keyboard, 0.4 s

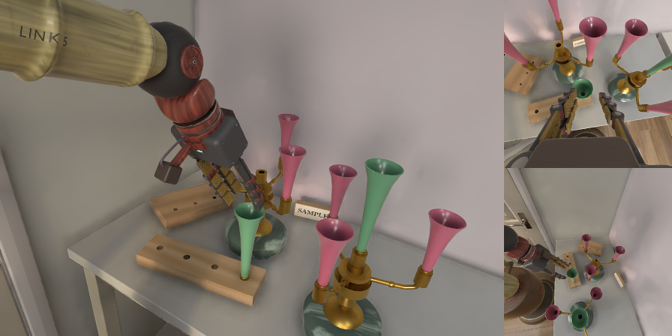R 5 315 494, 35 86 37, 80 -7 -60, 47. Base. Camera 579, 3 47 88, 100 -7 0

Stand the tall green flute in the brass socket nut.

> a15 f71 s14 i3 q1 l1
